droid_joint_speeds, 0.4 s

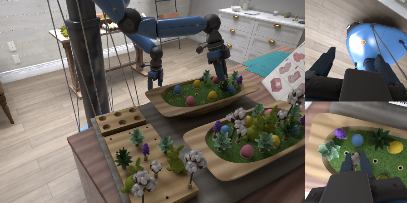R joints -37 34 62 -16 -77 42, 615 117 935, 43 -2 -90, -5 -100 0, 21. L joints 2 -29 92 0 -62 -2, 198 220 682, 0 0 -100, 0 -100 0, 94. Torso joints 755. Base. Camera 826 -700 1339, -47 68 -57, 81 59 2

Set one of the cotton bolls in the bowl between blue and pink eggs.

[0.00, 0.01, -0.03, 0.00, 0.02, 0.01, 0.55, 0.00, 0.00, 0.00, 0.00, 0.00, 0.00, 0.00, 0.000, 0.000, 0.000, 0.000]
